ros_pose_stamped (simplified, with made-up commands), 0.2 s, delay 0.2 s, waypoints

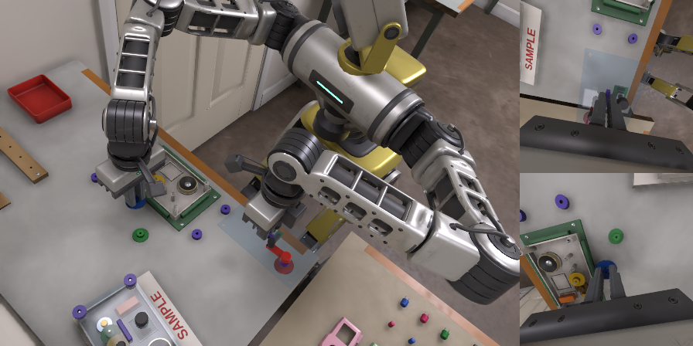R 518 -87 55, 0 0 -100, 99 15 0, 12. L 389 134 114, 0 0 -100, -99 -15 0, 6. Base. Camera 719 316 737, -51 -36 -78, -74 65 18
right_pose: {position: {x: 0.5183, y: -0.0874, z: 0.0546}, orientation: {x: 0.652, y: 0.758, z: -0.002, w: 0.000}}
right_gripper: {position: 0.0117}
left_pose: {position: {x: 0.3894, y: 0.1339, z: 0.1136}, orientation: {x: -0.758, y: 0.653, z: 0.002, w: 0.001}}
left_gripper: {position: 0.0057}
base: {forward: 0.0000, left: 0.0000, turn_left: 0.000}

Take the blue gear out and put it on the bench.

right_pose: {position: {x: 0.5258, y: -0.0881, z: 0.0183}, orientation: {x: 0.652, y: 0.758, z: 0.000, w: 0.003}}
right_gripper: {position: 0.0004}
left_pose: {position: {x: 0.3893, y: 0.1338, z: 0.1139}, orientation: {x: -0.759, y: 0.651, z: 0.001, w: 0.001}}
left_gripper: {position: 0.0001}
base: {forward: -0.0001, left: -0.0001, turn_left: 0.000}
